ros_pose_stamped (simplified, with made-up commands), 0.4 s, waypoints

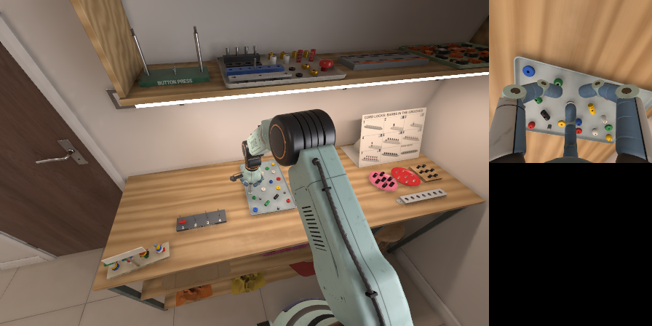R 569 81 66, 0 1 -100, 97 -23 0, 28, tips 0 -22 132, 19 11 133, -19 11 133. Base. Camera 48 197 774, 70 -11 -71, -16 -99 0
pose: {position: {x: 0.5694, y: 0.0811, z: 0.0663}, orientation: {x: -0.785, y: -0.619, z: -0.005, w: 0.004}}
gripper: {position: 0.0282}
thumb: {thumb_x: 0.0000, thumb_y: -0.0218, thumb_z: 0.1324}
index: {index_x: 0.0192, index_y: 0.0112, index_z: 0.1326}
middle: {middle_x: -0.0191, middle_y: 0.0114, middle_z: 0.1325}
base: {forward: 0.0000, left: 0.0000, turn_left: 0.000}

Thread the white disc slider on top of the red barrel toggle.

pose: {position: {x: 0.5925, y: 0.0076, z: 0.0532}, orientation: {x: -0.713, y: -0.701, z: -0.002, w: 0.001}}
gripper: {position: 0.0283}
thumb: {thumb_x: 0.0000, thumb_y: -0.0216, thumb_z: 0.1323}
index: {index_x: 0.0193, index_y: 0.0113, index_z: 0.1325}
middle: {middle_x: -0.0192, middle_y: 0.0115, middle_z: 0.1324}
base: {forward: -0.0001, left: -0.0001, turn_left: 0.000}
